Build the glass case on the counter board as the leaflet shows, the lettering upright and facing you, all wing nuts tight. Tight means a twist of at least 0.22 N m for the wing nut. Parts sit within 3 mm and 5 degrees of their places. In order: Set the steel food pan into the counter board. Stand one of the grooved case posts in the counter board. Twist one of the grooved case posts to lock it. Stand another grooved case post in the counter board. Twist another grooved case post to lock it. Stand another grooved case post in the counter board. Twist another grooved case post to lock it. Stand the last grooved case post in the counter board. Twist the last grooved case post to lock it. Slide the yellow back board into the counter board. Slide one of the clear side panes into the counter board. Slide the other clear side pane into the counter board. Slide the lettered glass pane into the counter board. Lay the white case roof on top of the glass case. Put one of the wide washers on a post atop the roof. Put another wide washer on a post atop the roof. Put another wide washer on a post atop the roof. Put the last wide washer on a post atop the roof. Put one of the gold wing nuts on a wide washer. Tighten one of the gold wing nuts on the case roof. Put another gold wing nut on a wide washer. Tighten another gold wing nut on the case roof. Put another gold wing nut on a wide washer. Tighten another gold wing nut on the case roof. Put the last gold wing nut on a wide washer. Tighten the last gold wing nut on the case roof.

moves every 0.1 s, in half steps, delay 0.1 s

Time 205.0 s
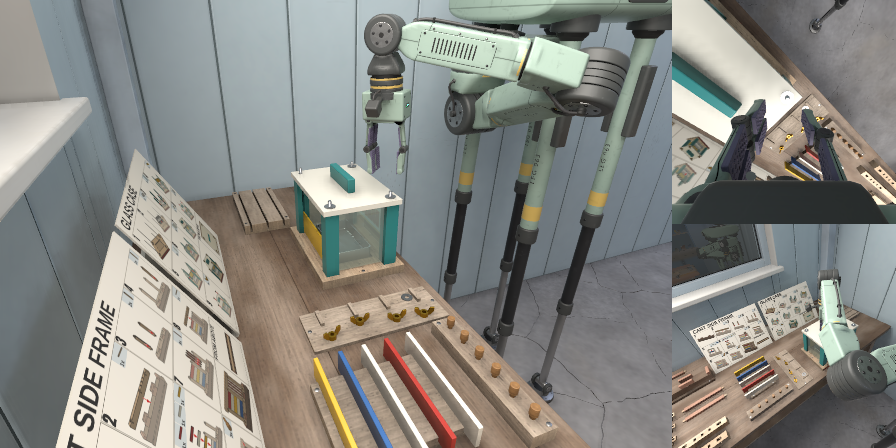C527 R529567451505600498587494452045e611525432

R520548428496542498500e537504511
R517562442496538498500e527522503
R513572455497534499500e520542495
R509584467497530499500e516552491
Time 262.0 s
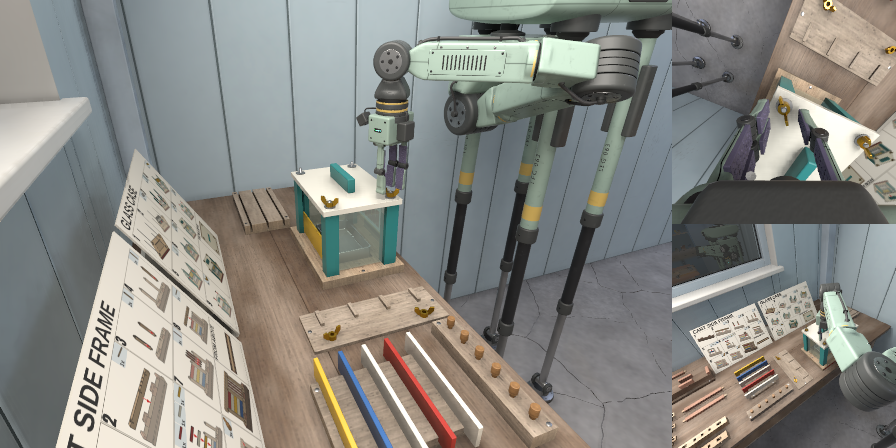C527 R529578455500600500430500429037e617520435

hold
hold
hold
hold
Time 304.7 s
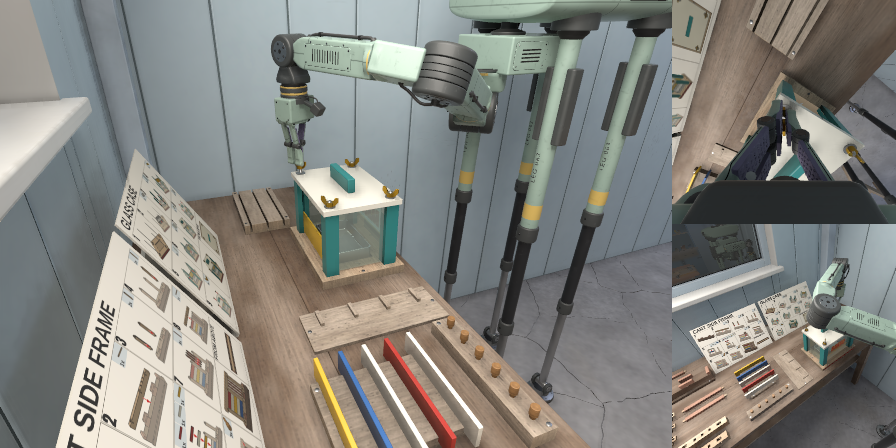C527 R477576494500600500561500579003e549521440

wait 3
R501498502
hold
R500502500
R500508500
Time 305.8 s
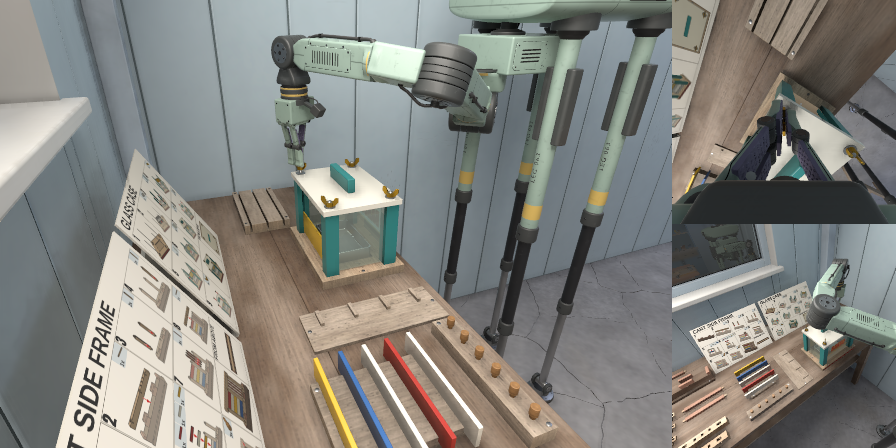C527 R477576494500600500561500579003e549522439

R500506500
R500510500500508500500
R501508502500548500500
R504502502500594500500e492528493
R505502501500618500500
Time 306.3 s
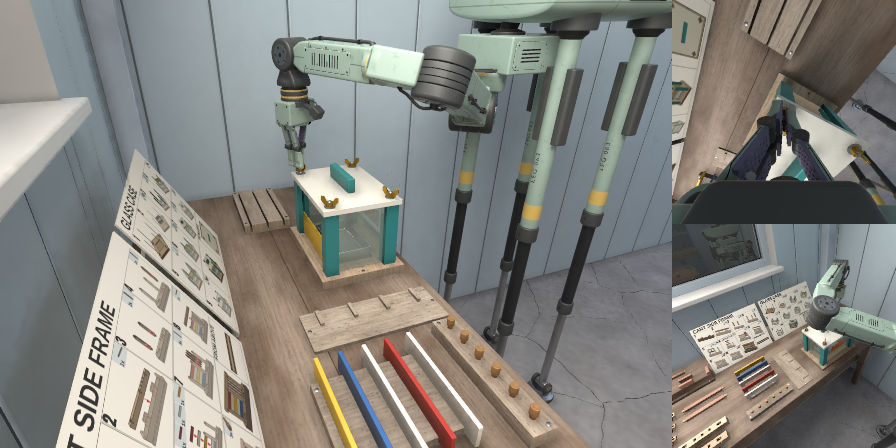C527 R477578495500600500571500570003e548524439

R505502501500624500500e492534493
R506502499500622500500
R505502497500614500500e494528497
R503502498500574500500
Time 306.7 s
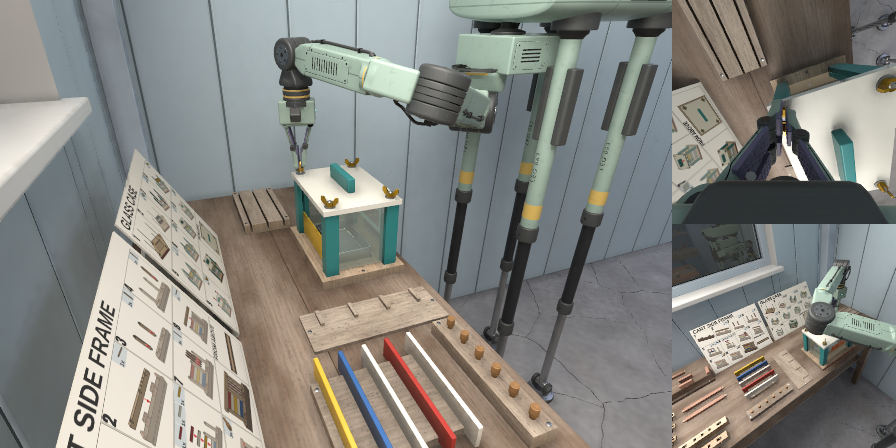C527 R478578495500600500600500503003e547531438

R501502497500526500531
R499502498500504500500
hold
hold
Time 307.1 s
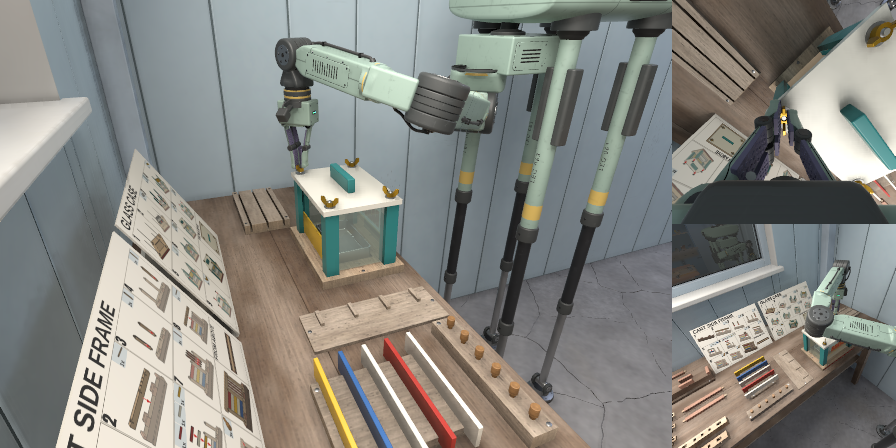C527 R479578495500600500592500460010e546533437

hold
hold
hold
hold
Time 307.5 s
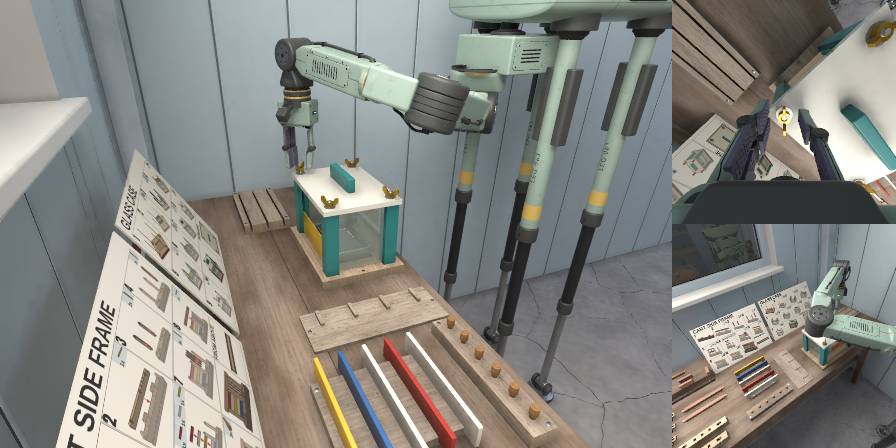C527 R479578495500600500592500460037e546534437

R484496484
R468492470500498500500
R461494472500486500500
R460498484500474500500
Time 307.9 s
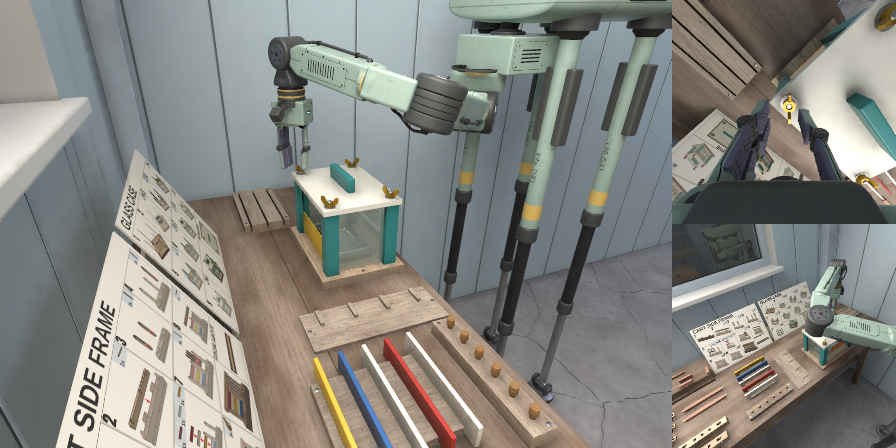C527 R475577491500600500592500461037e546534437

R462500499498468501500e479488515
R465500507498466501500e478484518
R477500520499468503500e480486517
R493500527501468502500e486490513
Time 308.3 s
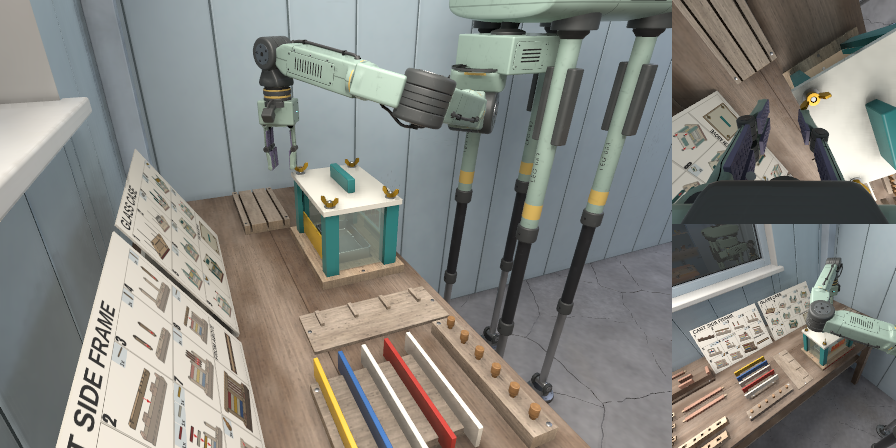C527 R468577490501600500598499481037e541532441

R500500532501468502500
R505500532500468500500
R519500524500466500500
R531500514500466500500
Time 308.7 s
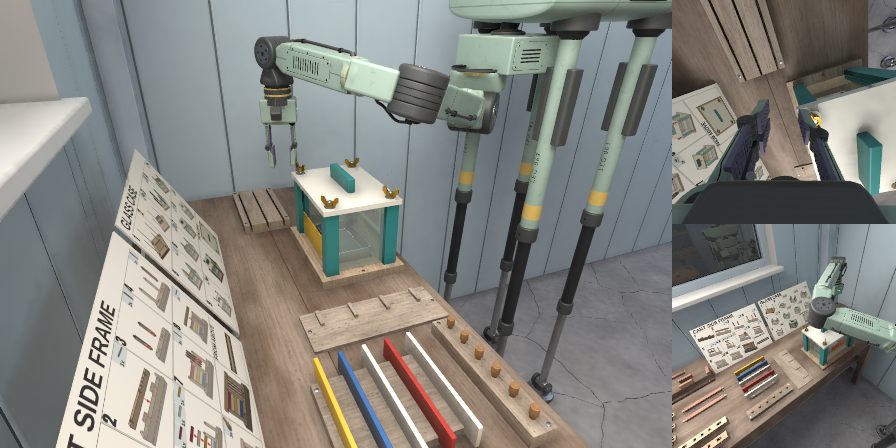C527 R468577497500600500600500507037e539530443

R538500501500468500500
R540500493500468500500e532486484
R534498478500468500500e536486482
R527498466502468499500e537492481
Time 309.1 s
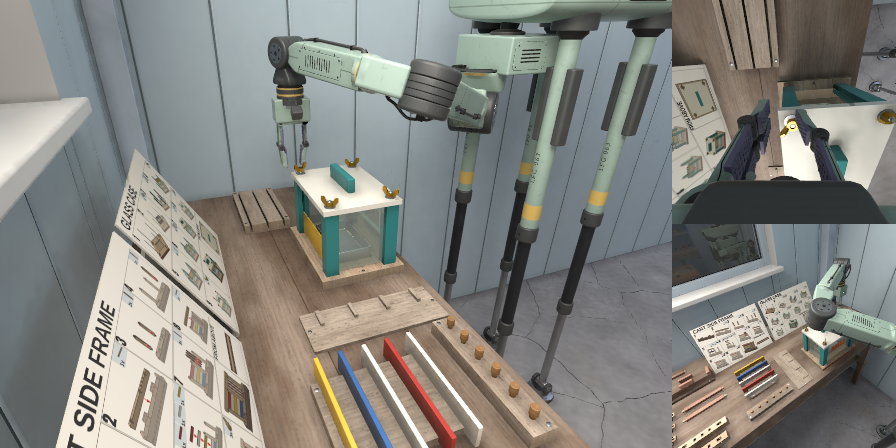C527 R475577497499600499595501530036e543528440

R520500458502468499500e536496482
R516500456499466498500e533494485
R501500458499466498500e522494490
R486500464500468500500e508496498
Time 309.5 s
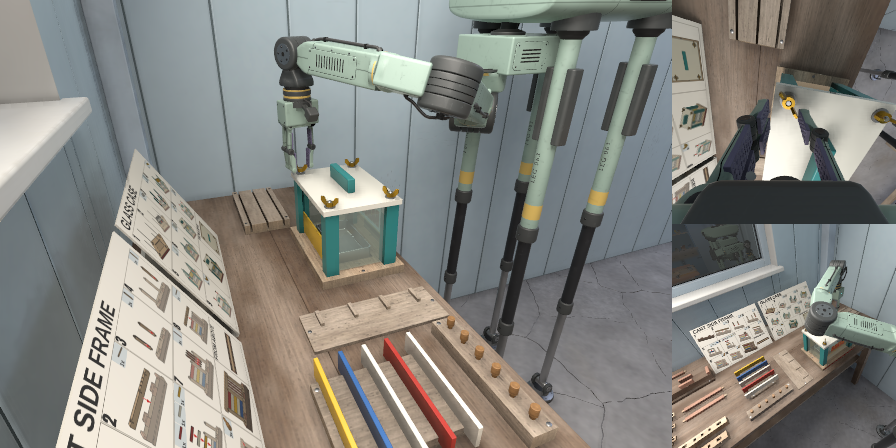C527 R479577489500600500585500553037e551527436

R475500468500468500500e498496501
R471500478500468500500e490494506
R471500494500468500500e482490513
R471502510500468500500
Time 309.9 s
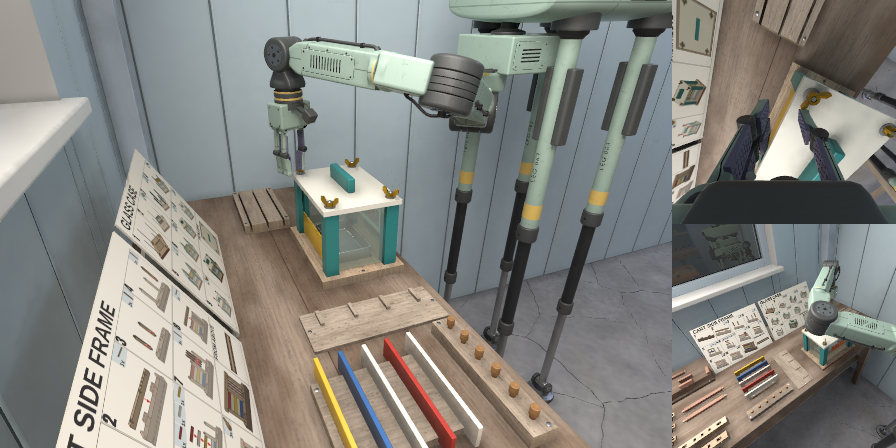C527 R474577483500600500570499571037e552526437

R473500521498468501500
R476500523498468501500
R493500527500468500500
R507500533501466502500
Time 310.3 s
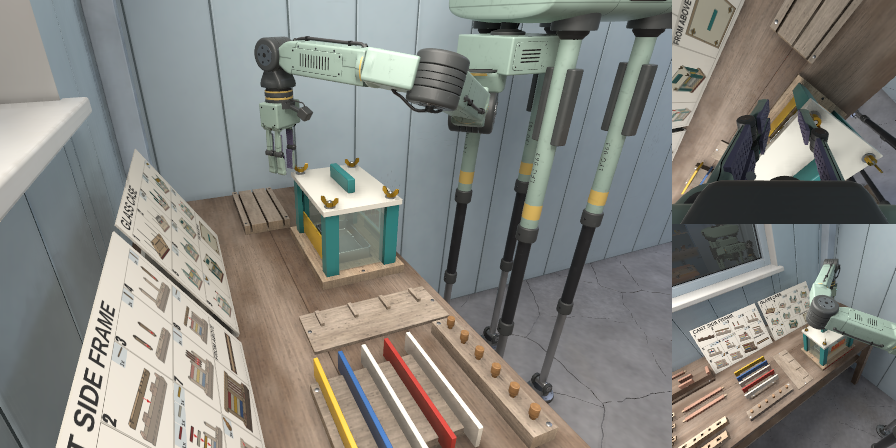C527 R469577487501600500552500586037e547524440

R522500534501468502500e506482503
R529500530500468500500e513478502
R536500514500468500500e522484494
R542500501502468499500e527504482
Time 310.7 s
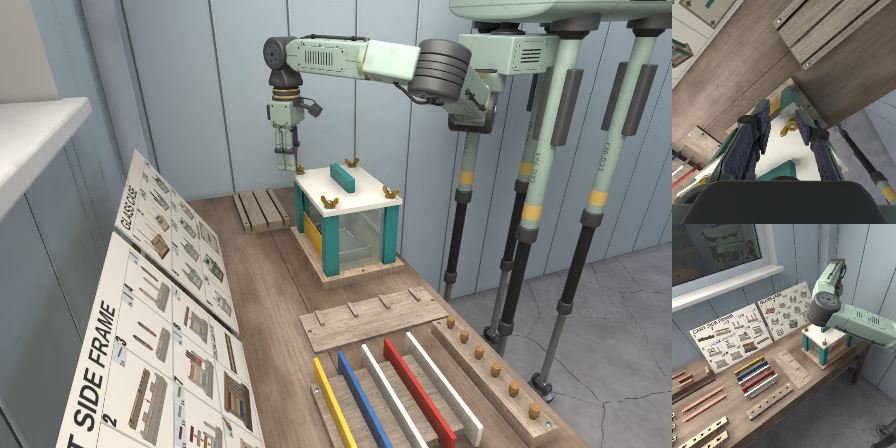C527 R473577492500600500533500594036e547521441

R545500490502468499500e530520476
R544500488502468499500e534514478
R536500479499466498500e536502482
R524500470499468498500e532496488
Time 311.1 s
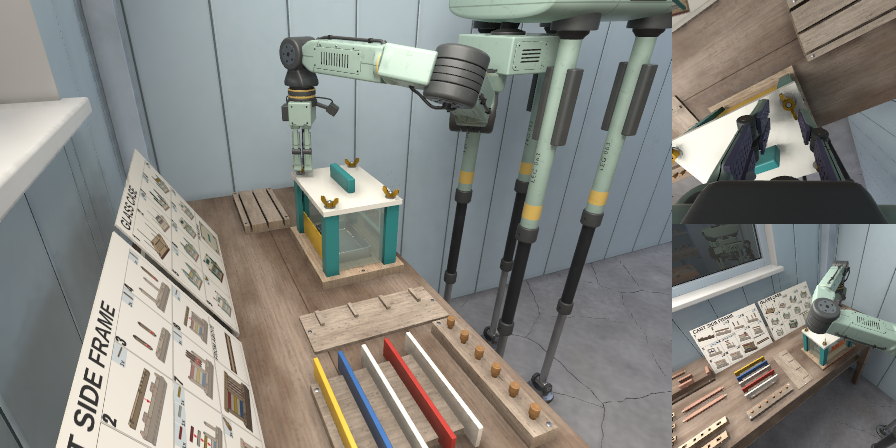C527 R483577491499600500506500600037e554522437

R512500477501480497500
hold
R499500498500500500500
hold
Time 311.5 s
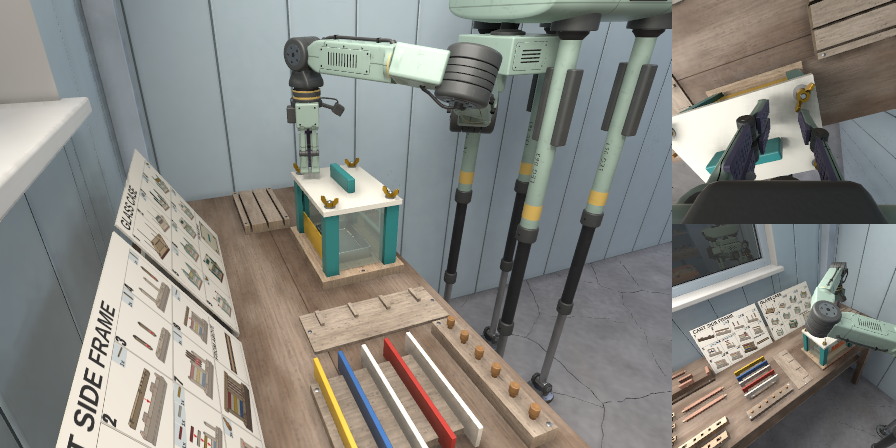C527 R485577488500600500494500600037e558522435

R498500497498498501500
R497500483500488500500
R496500470500474500500
R488500472500468500500
R478500483500468500500
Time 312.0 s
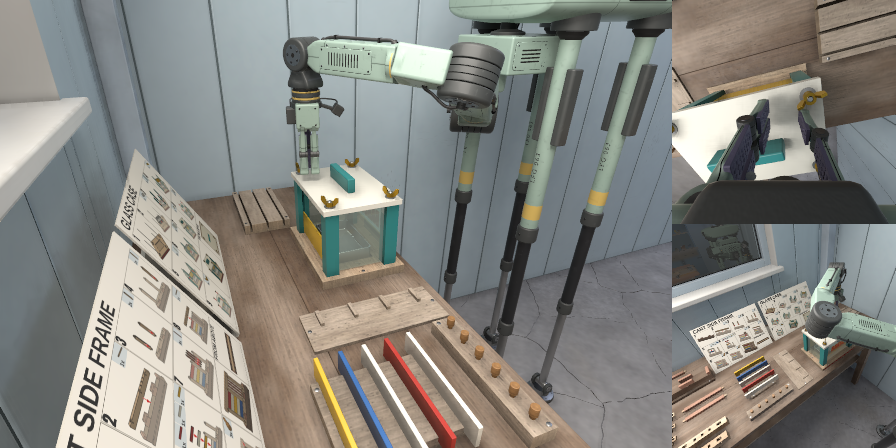C527 R485577485500600500486500599037e560522435

R469500490498466501500
R466500494498466501500e477500509
R473500509500468500500e469514506
R480502525500468500500e468512509
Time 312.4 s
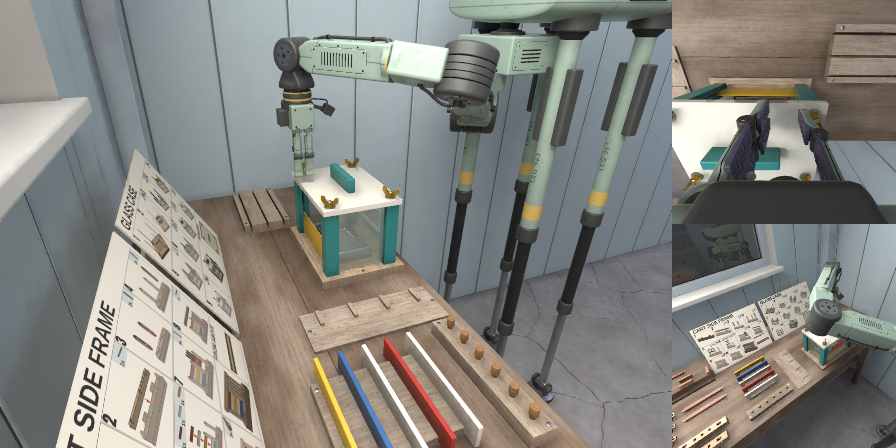C527 R479577482500600500462500593037e557521436

R484502537500466500500e473496513
R494500541500466500500
R509500539500468500500
R524500537501468502500e500500500
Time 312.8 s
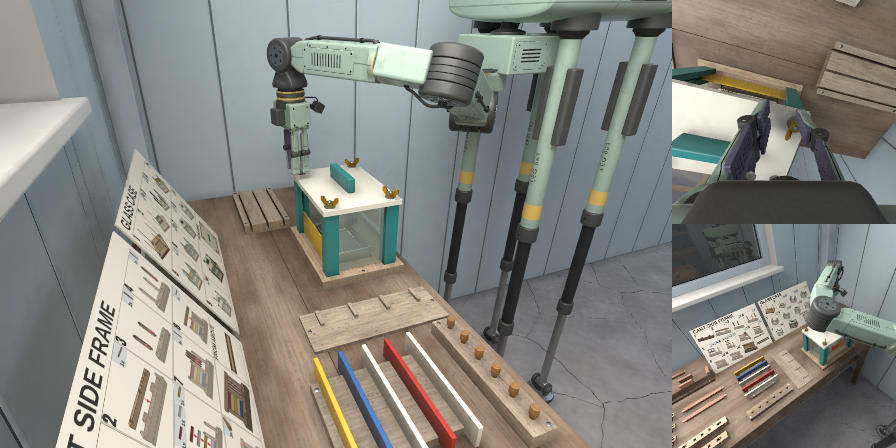C527 R476577487501600500444500583036e551521439

R533500532500468500500e502516492
R536500530500468500500e505510493
R538500517500468500500e518496492
R539500500502468499500e531490489
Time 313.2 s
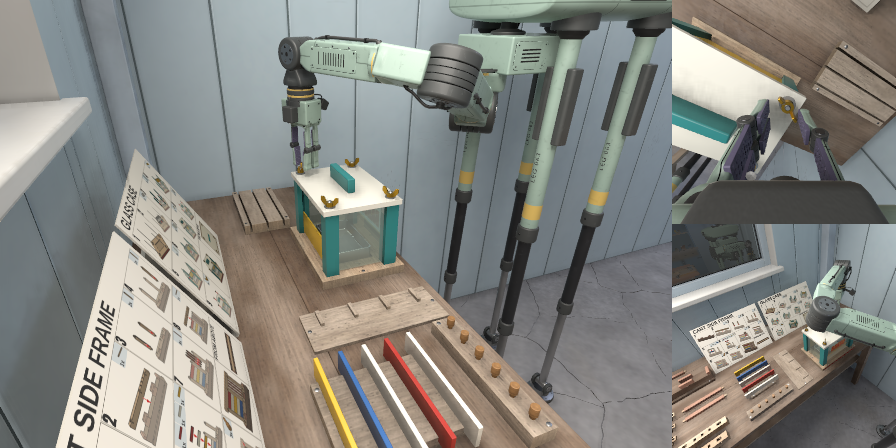C527 R482577495500600499424500565037e551522438

R538500485502468499500e539490487
R532500479502468499500e537492488
R517498474500468500500e524510486
R500500472500468500500e509524488
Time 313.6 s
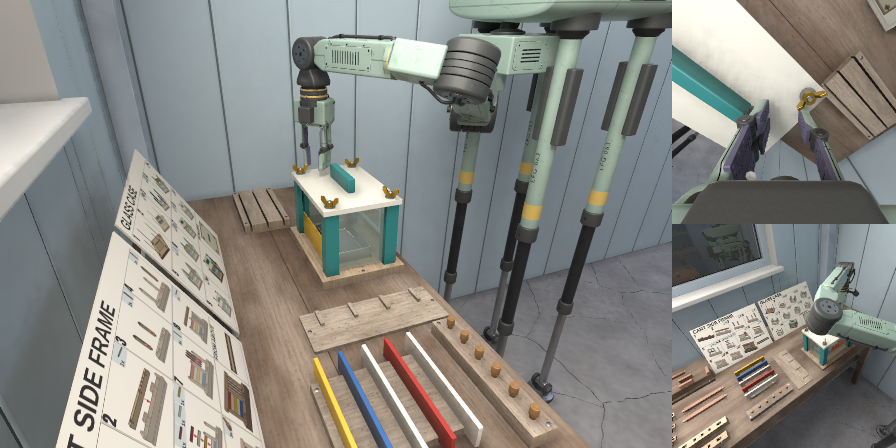C527 R489577494500600500411500545037e559520436

R491502468499468498500e504520491
R486502469499466498500e505502497
R476500479500466500500
R467500496500468500500
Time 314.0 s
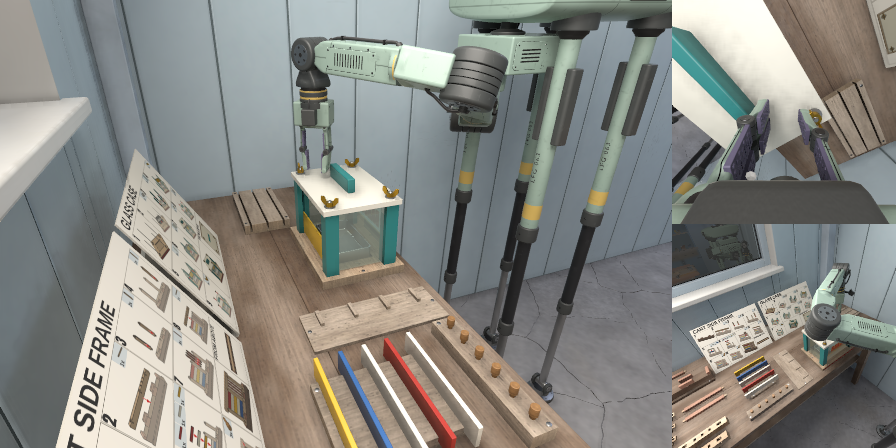C527 R488577488500600500403500522037e561523434

R462500510500468500500
R462500518498466501500
R473500529498468501500
R485500539501468502500e471500514
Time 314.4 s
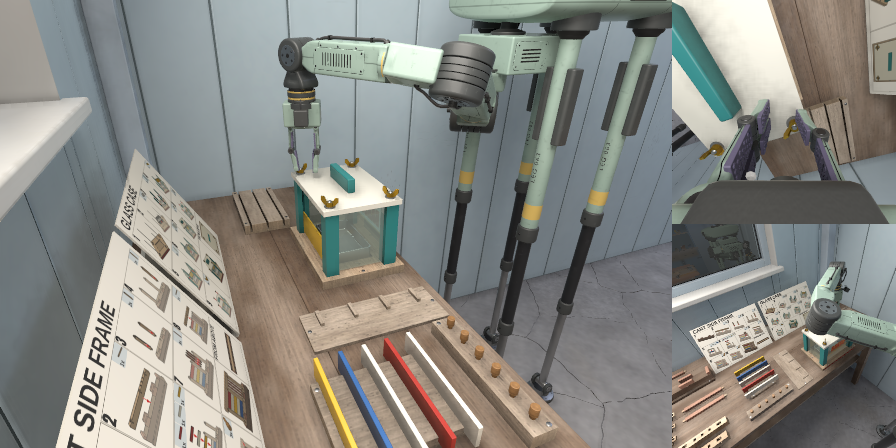C527 R482577488501600500400501501036e555521437

R496500541501468502500e475514508
R502500536501470502500e481510507
R509500523500482500500e494502501
R512500509
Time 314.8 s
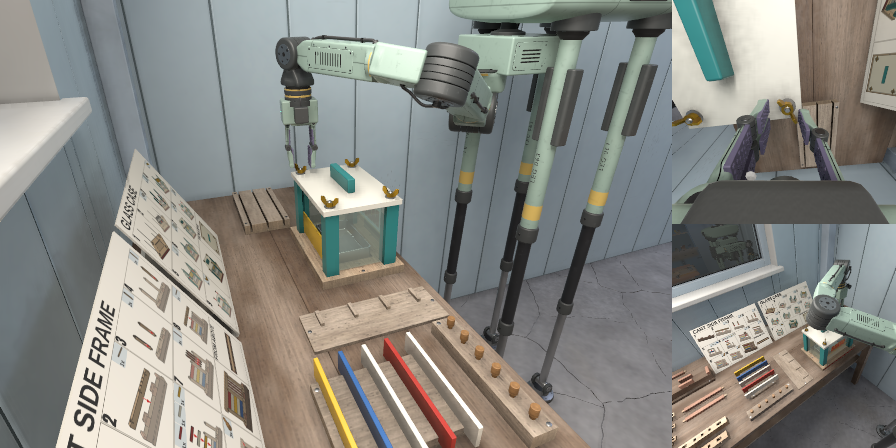C527 R479577496500600500403500475037e550522439

R499502494
R484504484
R482504485
hold
